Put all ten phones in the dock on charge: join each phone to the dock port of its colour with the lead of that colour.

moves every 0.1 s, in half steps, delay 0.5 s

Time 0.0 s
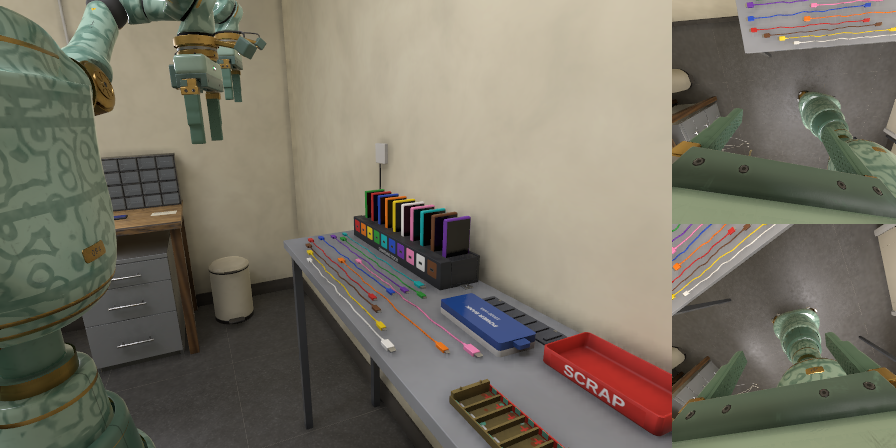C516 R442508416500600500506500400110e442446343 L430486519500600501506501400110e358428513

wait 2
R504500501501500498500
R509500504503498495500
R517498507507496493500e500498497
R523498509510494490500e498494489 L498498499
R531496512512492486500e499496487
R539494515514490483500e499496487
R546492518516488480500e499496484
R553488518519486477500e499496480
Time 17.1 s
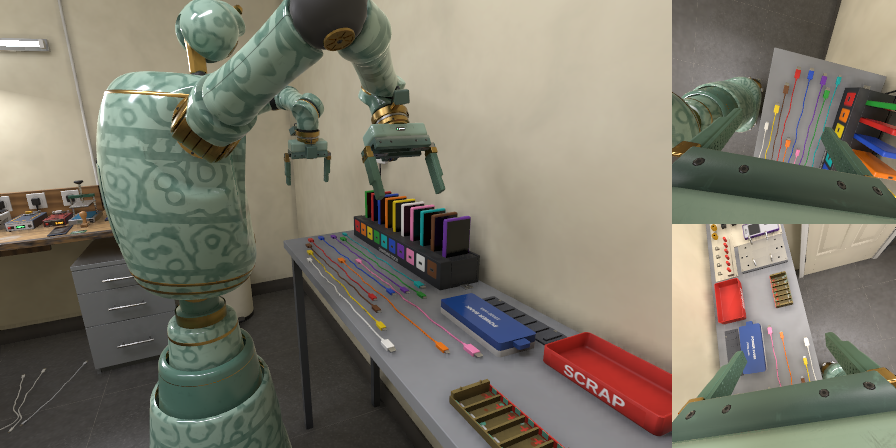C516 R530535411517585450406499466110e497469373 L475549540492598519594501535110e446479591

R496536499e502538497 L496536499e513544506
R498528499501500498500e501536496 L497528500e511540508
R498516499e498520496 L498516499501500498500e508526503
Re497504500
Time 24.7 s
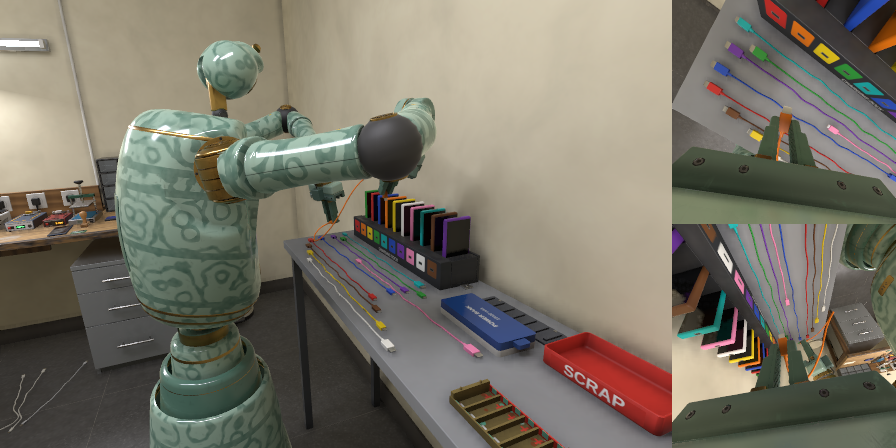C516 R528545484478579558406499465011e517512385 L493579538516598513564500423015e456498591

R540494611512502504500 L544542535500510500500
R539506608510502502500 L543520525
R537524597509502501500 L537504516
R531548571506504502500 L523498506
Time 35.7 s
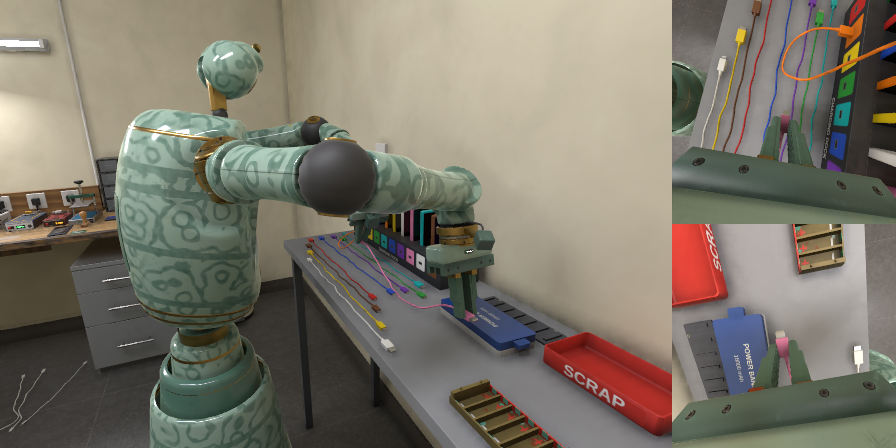C516 R552586400509598481410500457015e497518360 L514584508485589543594500534011e483508539

R477486562500462500500 L505452496465500488500
R476488569500462500500 L507452497465498488500
R476492573502464501500e532480534 L509454501465498488500
R475494578502464501500 L511456505463500487500
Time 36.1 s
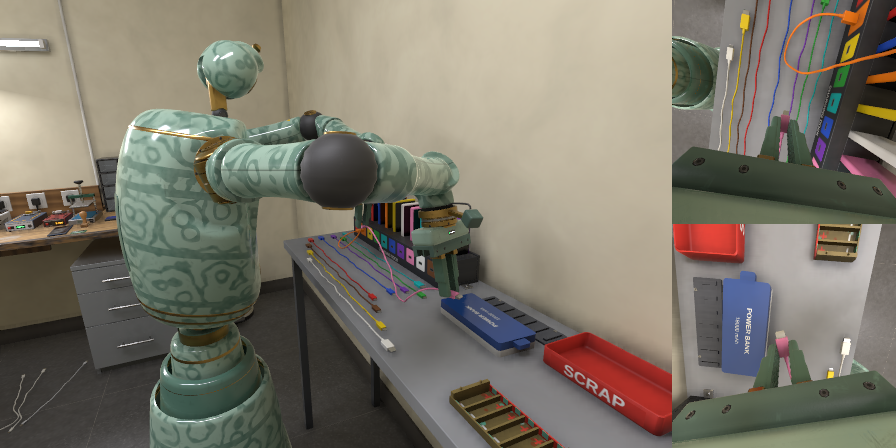C516 R547581410513598484423500436015e498516361 L514574506493598519594500534011e480505555

R474496582500464500500 L513458509463500487500
R473498584500464500500 L515460510466500486500
R473498584502464501500 L514460512466500486500
R473498584502462501500 L515460513465500488500
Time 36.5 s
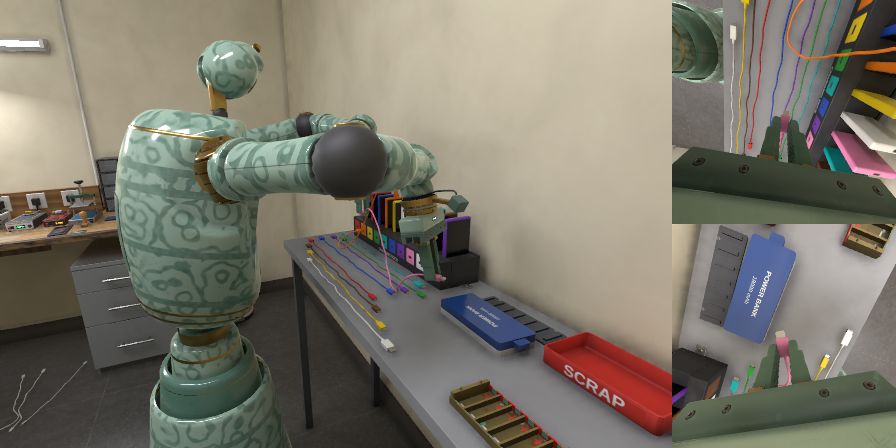C516 R543578423518598488444500417015e502514365 L516564505503600493594500534011e475506569

R475498585502462501500 L514458515463500487500
R476498583500464500500 L514460515463500487500
R473498584500464500500 L517458514465498488500
R474504582502464501500 L531458514465498488500
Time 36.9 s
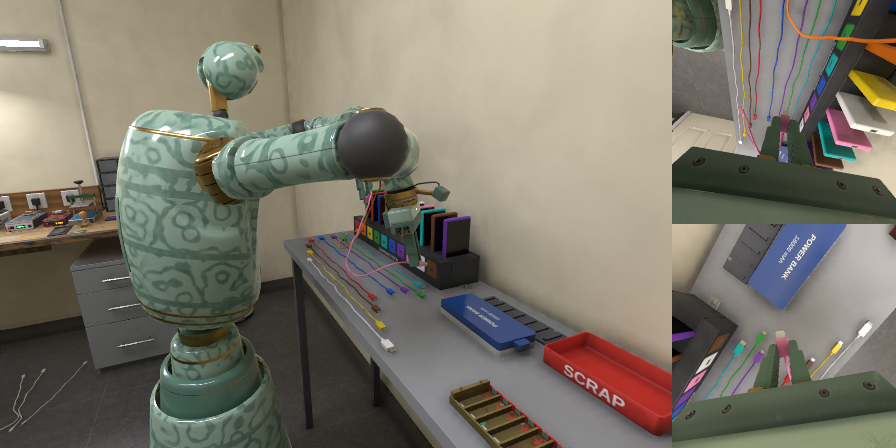C516 R538577440520598492468499405015e510510375 L518555506512594468594500534011e469511581

R478514580502464501500 L548458512466500486500
R481538572502464501500 L574466505468500487500
R487562561501466498500 L596476499474500489500
R501570544503474500500 L608492492481498492500
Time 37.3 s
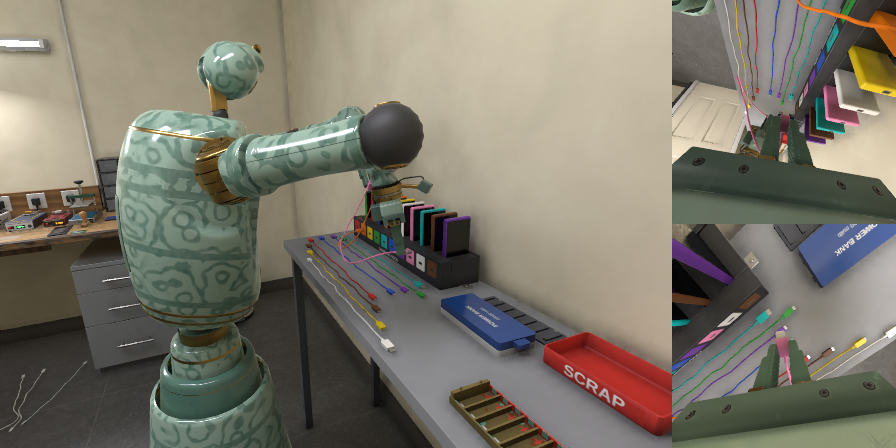C516 R533577458521598498494499400015e518508388 L522547509520581445594500534011e462519590

R513562531502484501500 L608508488487498494500
R527538521500492500500 L585532486491498496500
R537516516 L559554485
R529502511 L531560490
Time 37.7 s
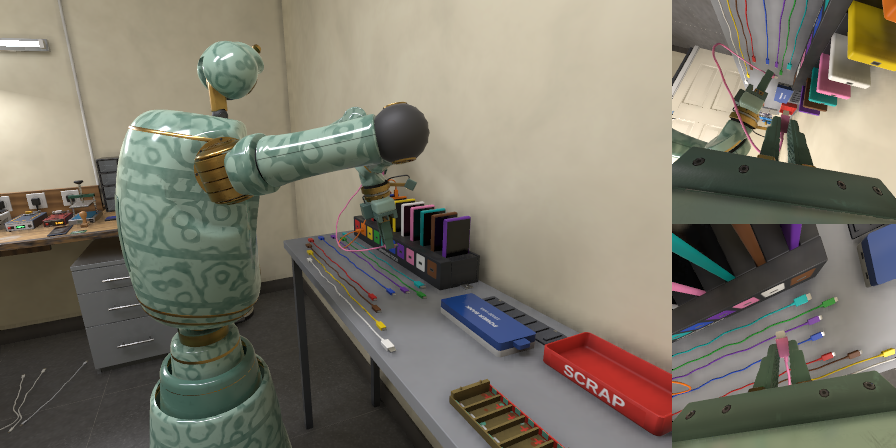C516 R528581475520598503520499402015e523509403 L532538511526563427594500534011e461527591

L512554494
R500498500501500498500 L501534498
L497514498
hold
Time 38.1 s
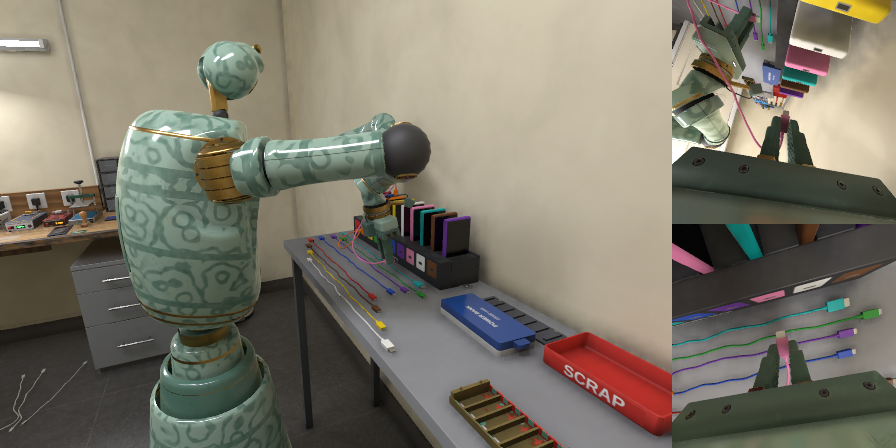C516 R530593482519598506534499406015e526516411 L553540509528553420594500534011e472529578

L498500499
R500498500
R511496505 L498508499
R522496510502498501500 L500520497503500500500
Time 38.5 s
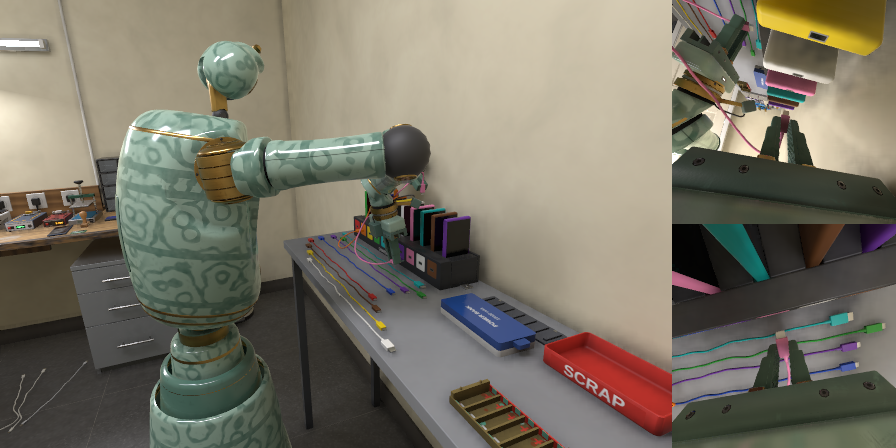C516 R534594484520598507534499406015e526516412 L557551508529553420594500534011e473535574

R525496510 L501526496
R519498508503500500500 L501524496501500498500
R509498504 L500520497501500498500
L498514499
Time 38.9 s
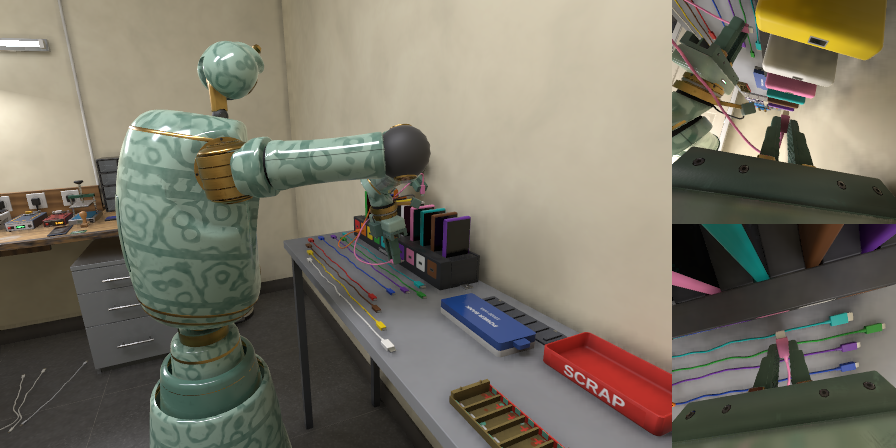C516 R534594484520598507534499406015e526516412 L557551508529553420594500534011e473535574

L498508499
hold
hold
R500498500
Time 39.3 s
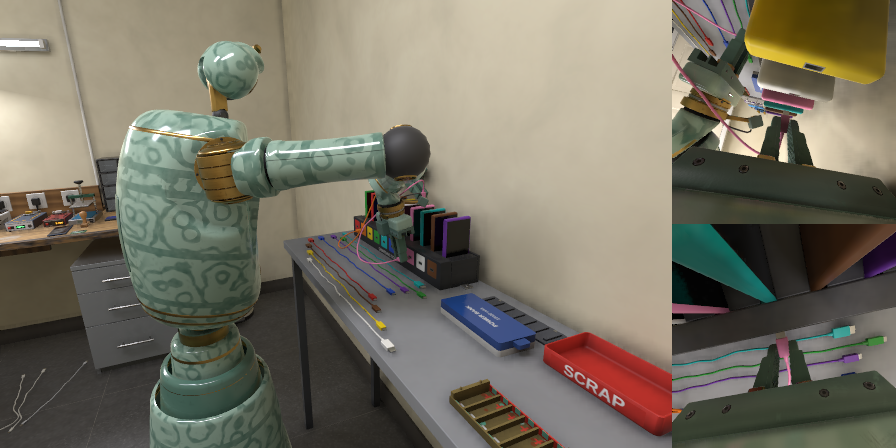C516 R539593486519598508535501406015e526517413 L557557507529554421594499534011e473537573

R502498501 L500502500
R507498505 L500506500
R513500506500500497500 L498512499502500501500
R519500508 L498520499504500501500
R526500508503500495500 L500526500506500502500
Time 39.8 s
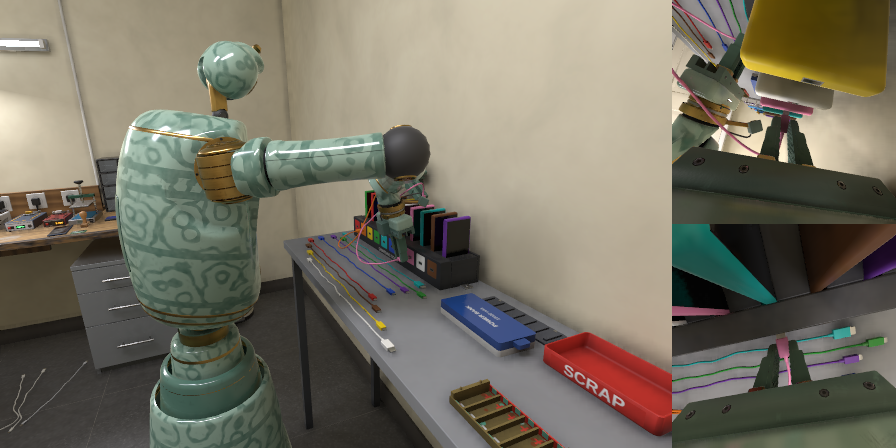C516 R539593486520598508535501406015e526517413 L557558507530554421594499534011e473538573

R529500511505500493500 L501530498507500505500
R529500511503500492500 L501530498
L501530498507500505500
R525500510503500492500
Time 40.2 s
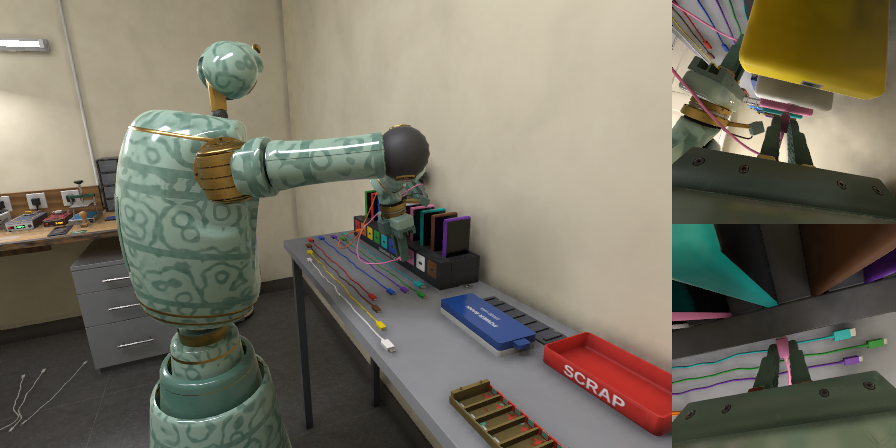C516 R540593486520598508535501406015e526517414 L557559507530554421594498534011e473539573

hold
hold
R512500504502500497500 L502518501500502503500
R500500500502500501500 L502506501496502502500
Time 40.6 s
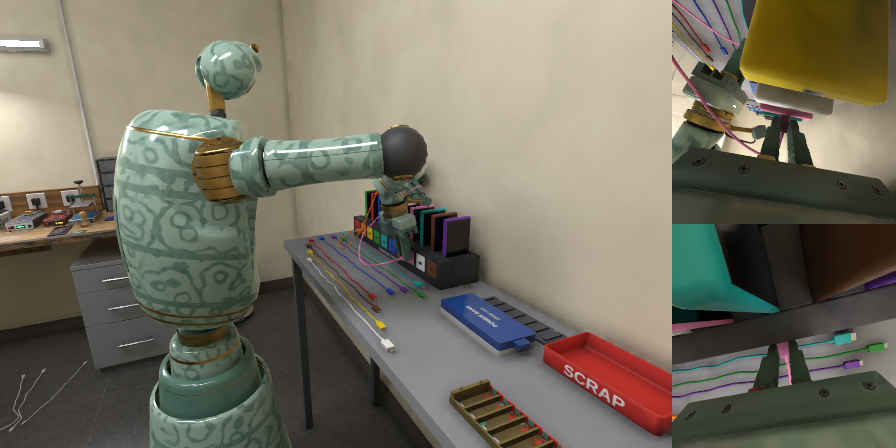C516 R542593487520598508535501406015e526517414 L557560507531555422594497535011e473539573

R498500499 L502502501
R498500499499500502510 L502502501500500500510
hold
R497500500500500500500
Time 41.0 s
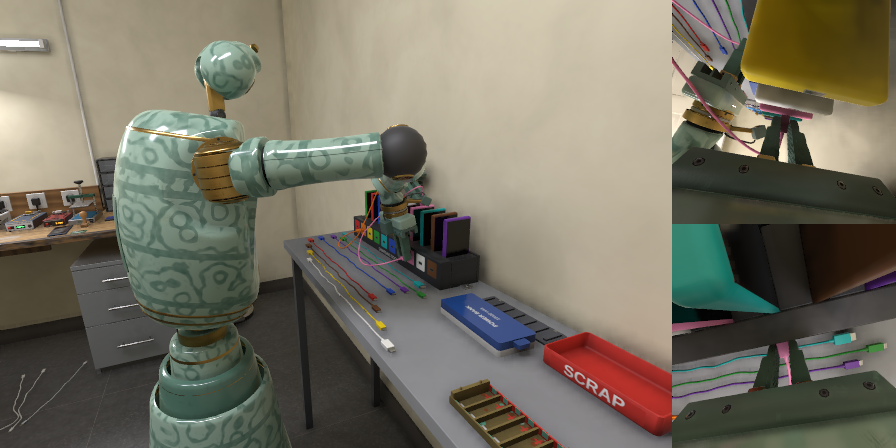C516 R542593487520598508535500406015e526517415 L557560507531554422594497535011e473539573

R497498500
R498494499 L496496502
R495472497 L489482519
R485446490500502500496 L481466538502500501496
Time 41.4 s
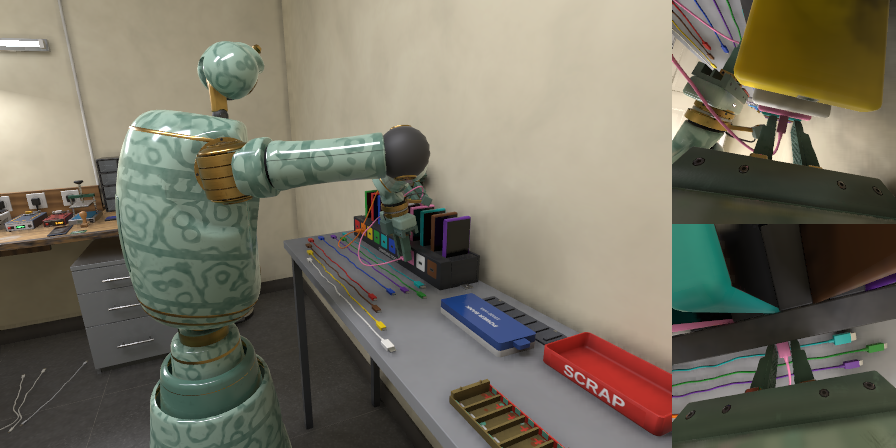C516 R541593487519598508535501406025e526517414 L557560507530552420594499534021e473540573

R468436476500506500500 L468446539506500502500
R452440457500510500500 L459432527512500504500
R441442442500514500500 L446426521519500508500
R436446434500520500500 L436430526525500510500
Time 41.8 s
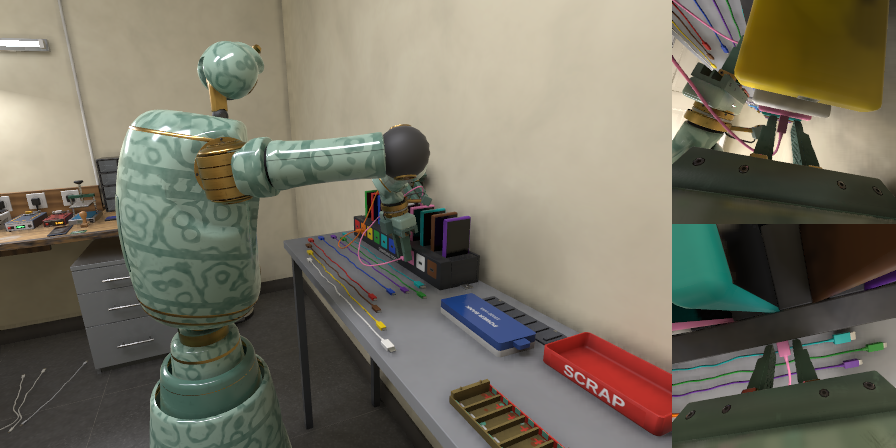C516 R541592487519598508535501406025e526516414 L557560507530553420594498534021e472540574

R446456438500528500500 L424456540529500511500
R462470449500534500500 L415484555534500511500
R487488469500538500500 L415510565535500512500
R505500482500538500500 L414520572537500513500
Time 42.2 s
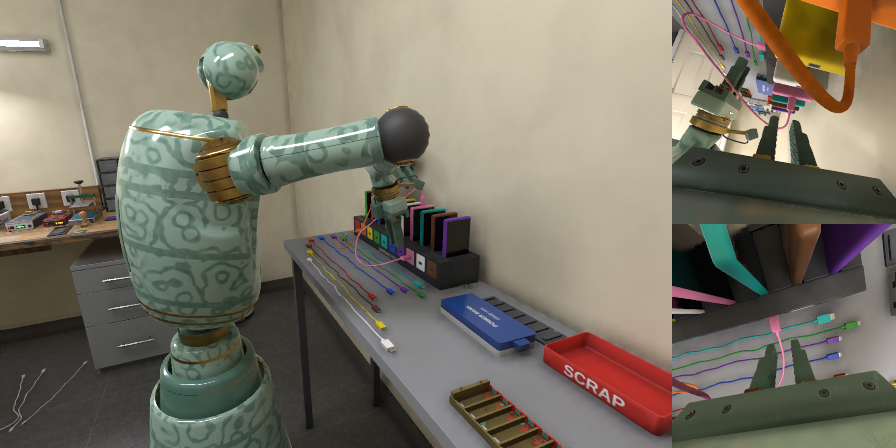C516 R534579480520598507530501405021e524509408 L550548515529558424594498535017e469534581

R516508491500538500500 L414526572536500515500
R521510495500538500500 L415526573534500514500
R522512496501538498500 L419528575535500512500
R522512496501536498500 L423530576537500513500
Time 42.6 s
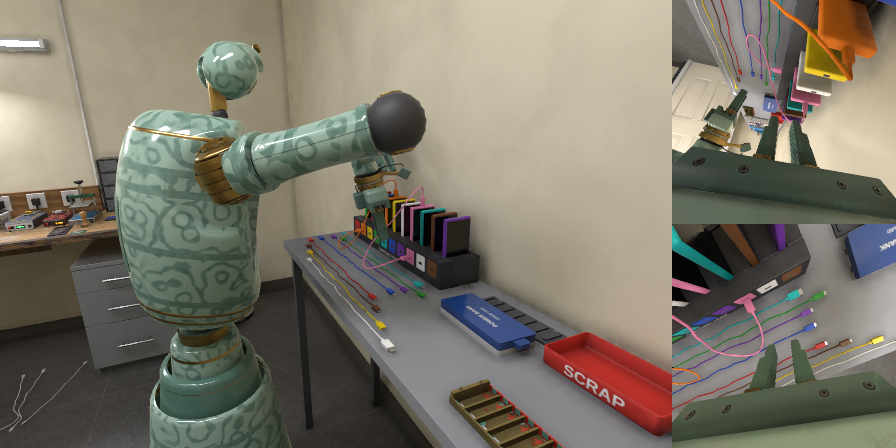C516 R524571469522598504510502400021e520504397 L534540524525575439594497535017e461521591

R522512496501536498500 L433534572537500513500
R522512496503536500500 L445540572536500515500
R519512497503536500500 L457548572536500515500
R521512498501538498500 L467554572537500513500
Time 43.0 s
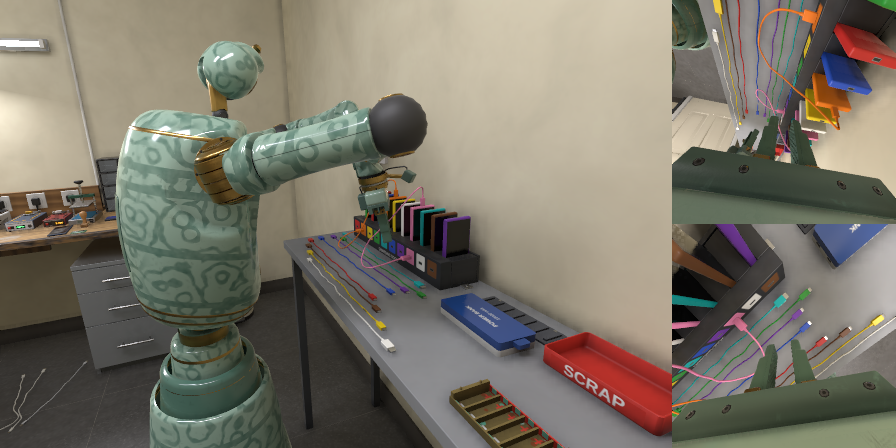C516 R528573467522598498482502402021e521505397 L517545540519589459593497535017e450514600

R522512496501538498500 L479560573537500513500
R522512496501536498500 L489566572535498512500
R521512495501536498500 L495568570535498512500
R519512497501538498500 L500572570537498513500
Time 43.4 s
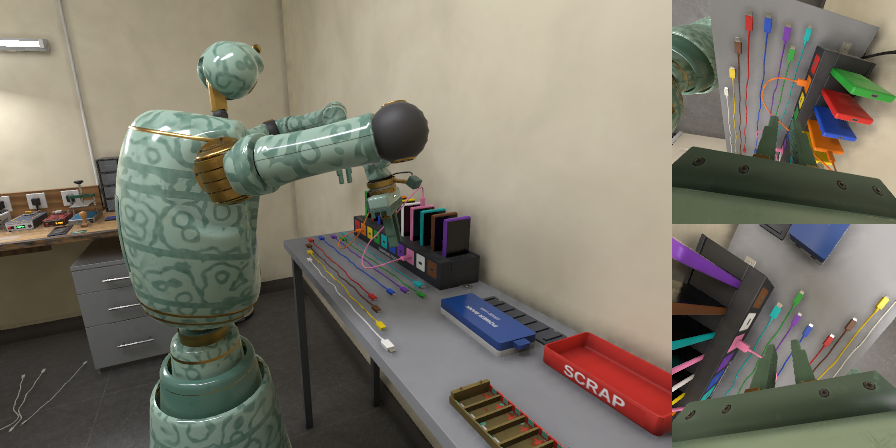C516 R533576466521598494456504410021e522507399 L504553555510598483594496535017e440510604

R521510498501536498500 L502572570535500512500
R521512498501536498500 L503574566534500511500
R519512497501536498500 L501574552528500509500
R519514497503536500500 L500574534520500507500
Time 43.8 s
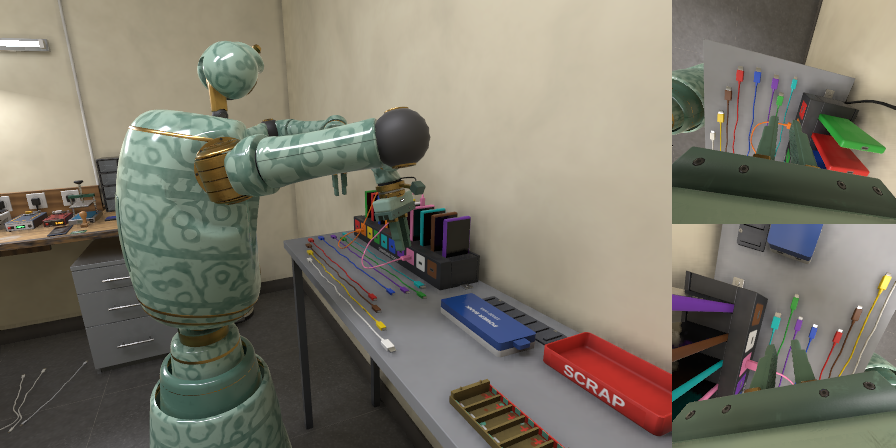C516 R537579466519597489434505425021e523510400 L500566571502600509594495535017e438509605

R517528497503532500500 L501566516
R514546498501526498500 L501558506
R508554499500514500500 L500534500
R501554498
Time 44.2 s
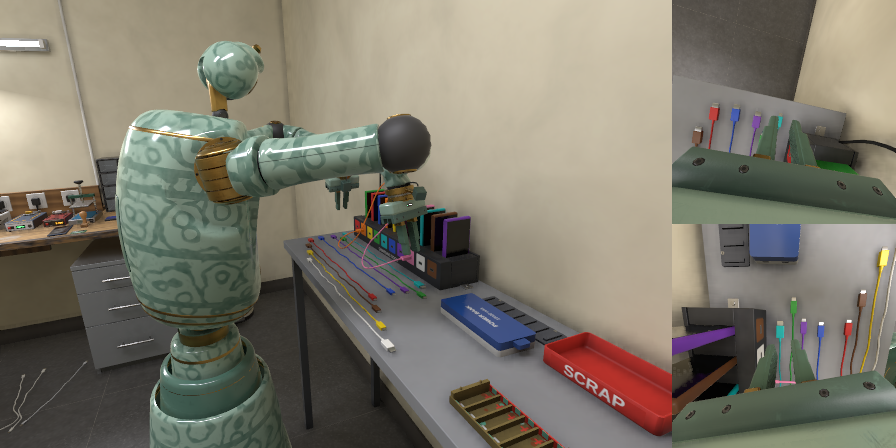C516 R542581465516597485416506446021e524512403 L501581585493594533594495534017e444511603

R498532499
R497512500
R499500502
hold
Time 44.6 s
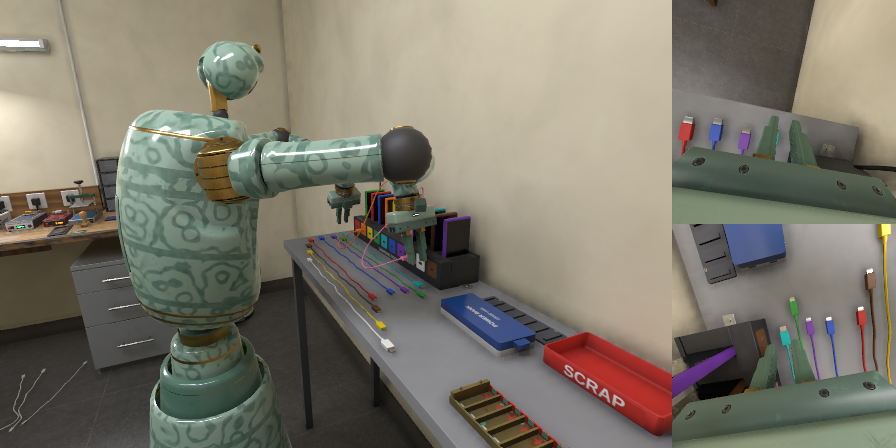C516 R545589464513598483406506466021e525517404 L501594588491592538594495534017e448517601

L500500497
L504504481500498500500
L508506464
L510506458
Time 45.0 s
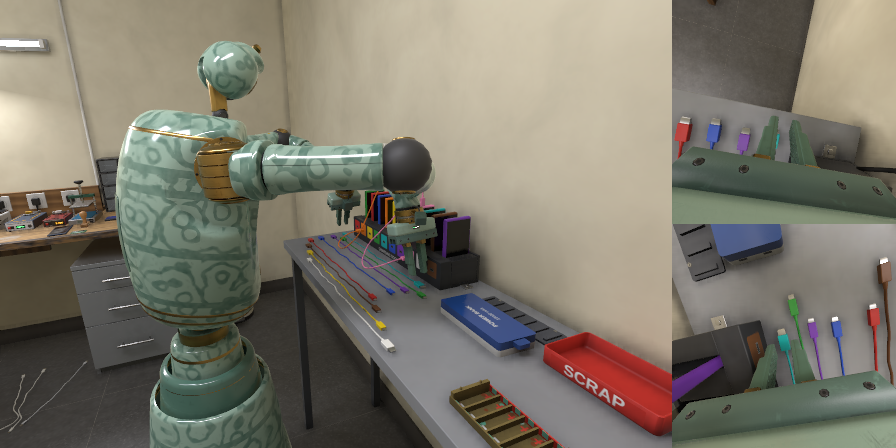C516 R545595464513598483406506466021e525521405 L501595588491592538594495534017e448518601

R500502500 L508506464
R502514501 L503514478
R503530502 L500522493500498500500
R502532501498498499500 L498524499
R499524502 L500520500
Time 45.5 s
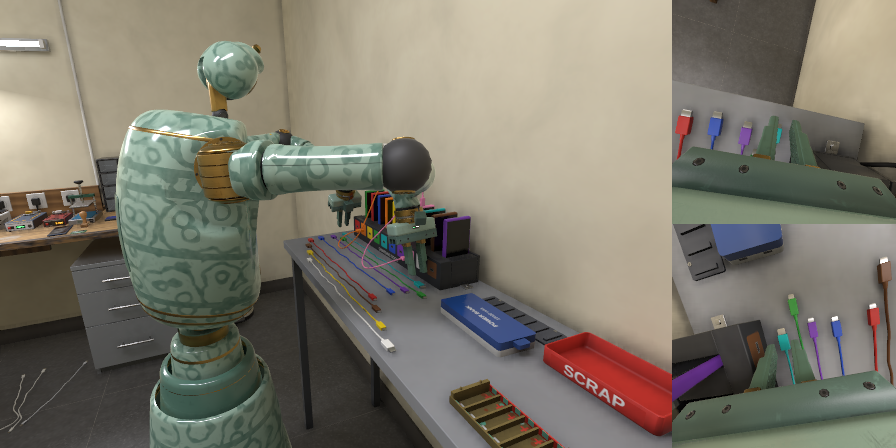C516 R545595464513598483406506466021e525521405 L502596585491592538594495535017e450519600

R497516500 L500516500
R498512499 L500514500
R500508500
hold
